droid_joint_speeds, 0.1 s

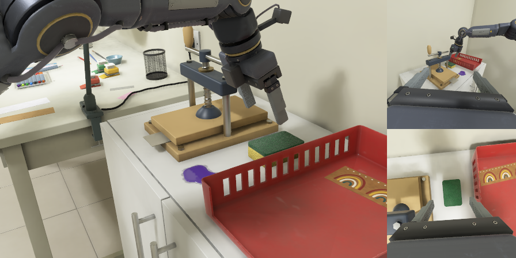R joints 3 56 28 53 128 -65 26, 703 -157 109, 35 -1 -94, 0 -100 0, 88. L joints 25 9 -8 129 85 70 30, 426 198 210, 64 -76 -7, -77 -64 -1, 110. Torso joints 429. Camera 287 -719 396, 39 82 -42, 89 -46 -7

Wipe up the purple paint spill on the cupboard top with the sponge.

[0.01, 0.22, -0.03, -0.15, -0.05, 0.10, -0.03, 0.20, 0.00, 0.01, 0.00, -0.01, 0.00, 0.00, 0.00, 0.00, -0.001]
